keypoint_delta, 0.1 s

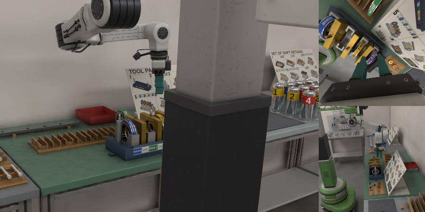R 18 372 1644, 7 100 2, 6 -2 100, 32. Base. Camera 584, 1 26 97, 100 -5 0

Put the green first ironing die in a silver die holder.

R481502506518499505489499503 B500500500
